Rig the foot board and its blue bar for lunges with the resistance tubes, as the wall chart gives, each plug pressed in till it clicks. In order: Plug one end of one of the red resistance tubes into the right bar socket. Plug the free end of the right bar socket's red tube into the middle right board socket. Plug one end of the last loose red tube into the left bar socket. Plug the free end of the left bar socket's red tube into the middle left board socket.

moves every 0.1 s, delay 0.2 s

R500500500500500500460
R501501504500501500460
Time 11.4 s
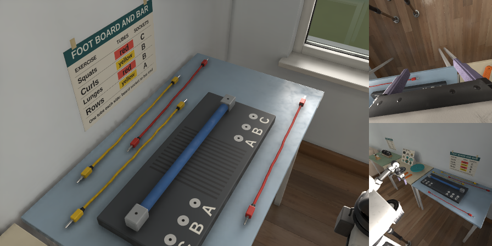C543 R569642316501600500452500412110e631624266

R502502509500501500460e501495500
R505505520501503500460e503485501
R508508532501504500460e503475503
R511510544502506501460e502467506
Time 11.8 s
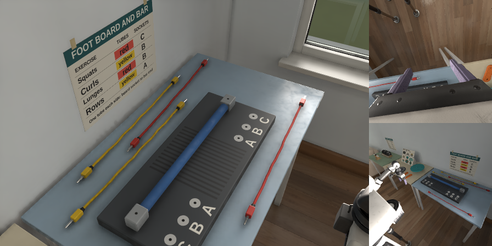C543 R570643320500600500450501413080e632621266

R512512552502507501470e493472510
R513514556503508500500e483483513
R514515558503508500500e474495515
R514514557503508501500e470499518
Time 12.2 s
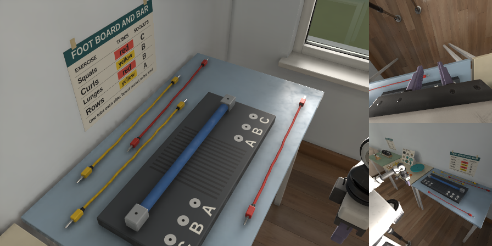C543 R575648339500600503443502418036e629611270

R514513557503508501500e468500520
R513513557503508501500e466499524
R513514557503508500500e464499528
R514514557503509500500e461507531
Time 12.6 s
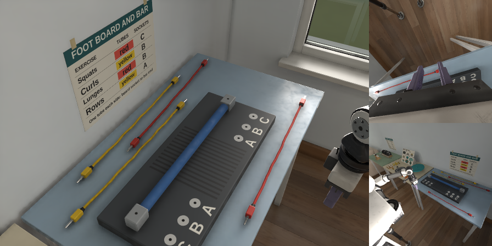C543 R580653363499600506434504425036e616610278

R514514557504511501500
R514513557504513501500
R513513557505514501500
R514514557505515501500e469507542
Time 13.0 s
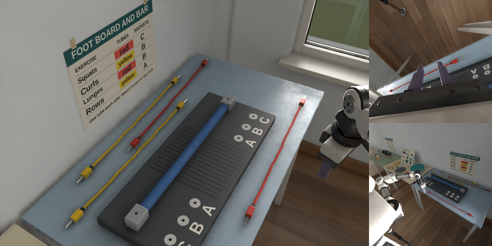C543 R586659386500599510423506436036e600612292

R514514557505516502500e472506544
R513513557505516502500e474506546
R513513557505516502500e476510548
R513514557505516501500e479511549
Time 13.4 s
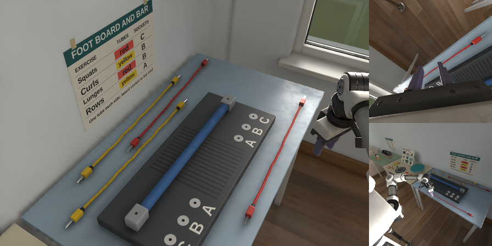C543 R591665409501599516411508455036e588615310

R513514557505517501500e483510549
R513513557505517502500
R513513557506516502500
R513514557506516502500e492515550
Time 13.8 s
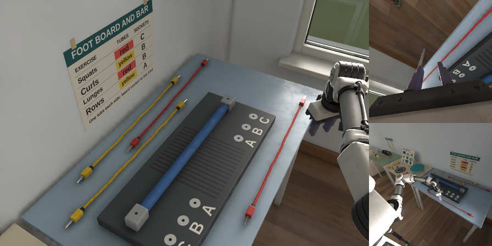C543 R597670432504598522403509477036e581619331

R512514557505516502500e496511551
R513513557505516502500e499512552
R512513557505516501500e502513551
R512513557505516501500
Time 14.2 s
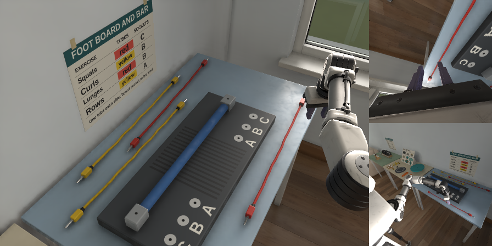C543 R602676456507596527400507500036e579624353

R512514557505516502500
R512514557506516502500e511514548
R512514557506516502500
R511513556505515502500
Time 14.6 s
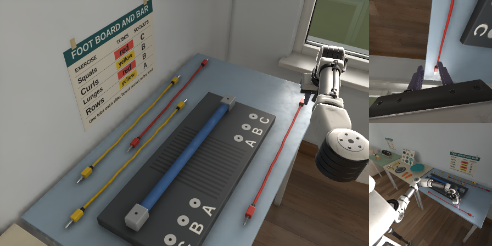C543 R608682479513594531403505524036e582630373

R511514554505515502500
R509515546504513501500e520513539
R507515535504510501500e517510531
R503512523503506501500e511505517
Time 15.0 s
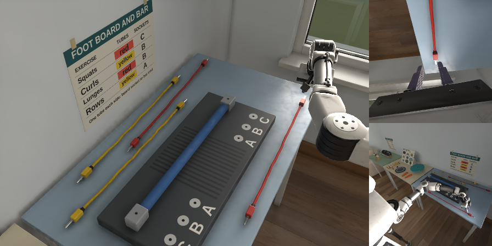C543 R613688500518593533410502544036e590637392

R500509511e505505507
R498505504
hold
hold
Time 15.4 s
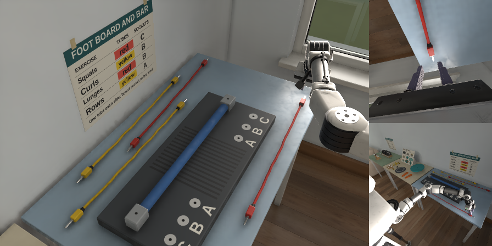C543 R614692506519592534413500548036e593639397

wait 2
R499503500499501501500
R498508499
R497517499497500502500
R495523499496500502500
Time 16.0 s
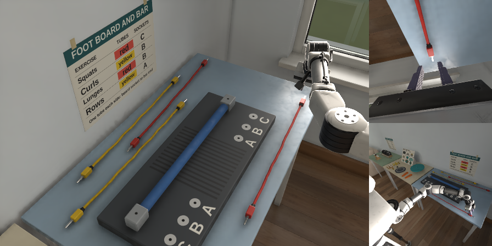C543 R613693507519592533413500549036e593639398

R496524499496500502500
R497521499
R498516499499500501500
R499513499
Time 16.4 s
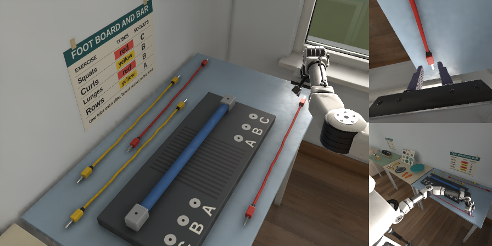C543 R612701506517594529413500549036e595643400

R500510500
R500506500e500500499
R500502500
R500500500
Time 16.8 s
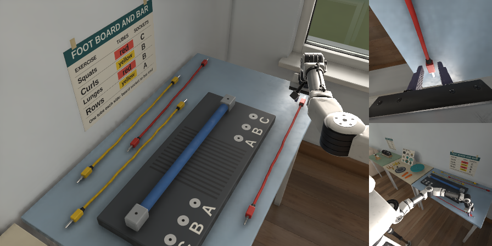C543 R611707506516594529413500549036e595645400

hold
R500500500500500500464
hold
hold
R500500500
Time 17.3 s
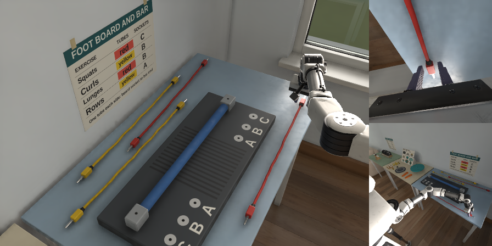C543 R611707506516594529413500549036e595644400

hold
hold
hold
hold
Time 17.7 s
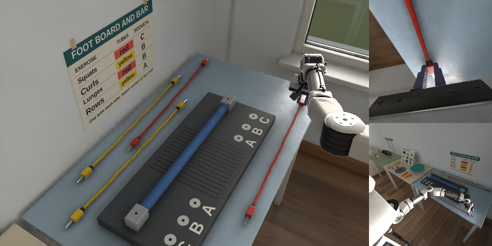C543 R611707506516594529413500549017e595644400

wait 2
R500497500
R500492500499501501500
R499483500498502503500
R498477500497502504500
R495475499495503507500
R490477499494505509500
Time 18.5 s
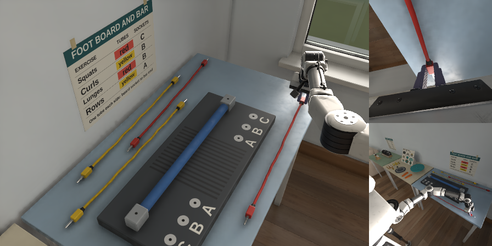C543 R611702506514595527414499551017e596641401

R484482498492507512500
R480487497491508513500e513477516
R478490497490508515500e515479516
R477491496490508515500
